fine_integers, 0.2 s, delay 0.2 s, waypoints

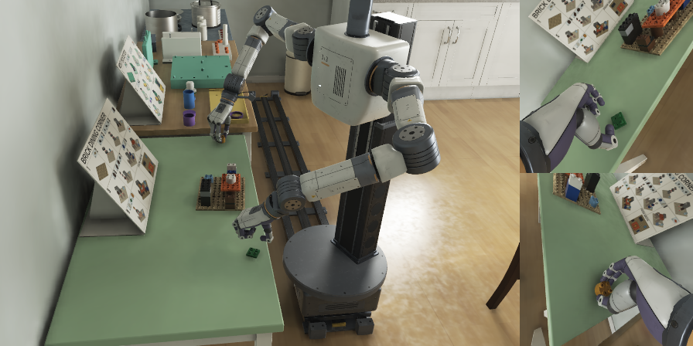R 333 -398 20, 0 0 -100, 93 37 0, 24, tips 15 28 124, 24 66 125, 6 67 125, -10 43 56, -22 42 51. L 587 236 53, 0 0 -100, -61 79 0, 26, tips 16 -18 107, 17 -75 108, 6 -44 74, -10 -40 66, -21 -39 59. Base. Camera 1144 1085 918, -47 -70 -53, -84 55 3
33338,-39845,1990,17556,26024,-27,2386,1530,2760,12416,2363,6619,12510,578,6674,12492,-1043,4312,5572,-2195,4170,5060,58681,23610,5269,10114,-29701,35,2623,1610,-1825,10663,1652,-7531,10774,625,-4364,7404,-983,-3999,6580,-2095,-3916,5933,0,0,0

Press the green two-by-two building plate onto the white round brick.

33426,-39846,2066,17675,25949,-15,952,1711,5152,11619,2186,5361,12127,522,5547,12020,-1019,4258,5595,-2136,4123,5145,58820,23957,4639,10146,-29688,-16,2677,1623,-1750,10707,1586,-7621,10841,553,-4370,7426,-974,-4012,6579,-2117,-3874,5964,6,-4,-1
